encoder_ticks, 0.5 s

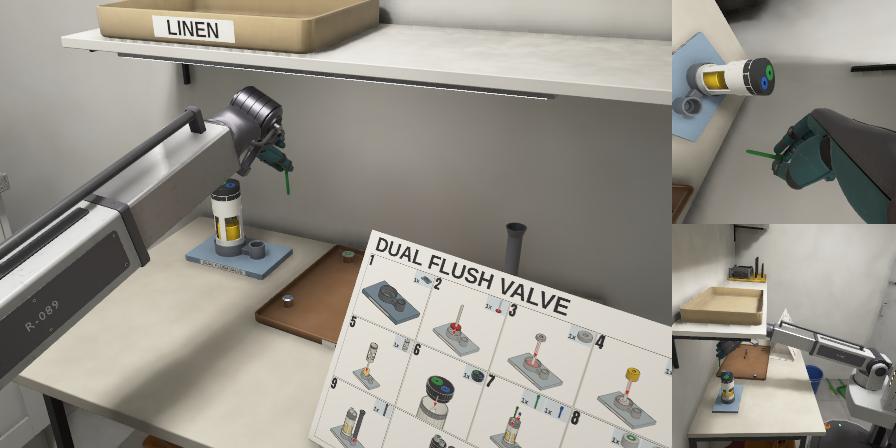R joints -18 103 196 29 -56 -93, 804 318 204, 70 -1 -72, 0 100 -1, 5, tips 15 38 122, 24 59 122, 6 57 123, -8 30 69, -17 31 61. Torso joints 508. Base. Camera 119 -657 661, 57 69 -44, 76 -65 -1
1840,3220,196,2372,1416,985,5,15,38,122,24,59,122,6,57,123,-8,30,69,-17,31,61,508,0,0,2048

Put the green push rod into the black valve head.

1814,3245,232,2585,1172,700,0,15,43,121,23,58,122,6,54,122,-8,29,68,-16,31,63,508,0,0,2048
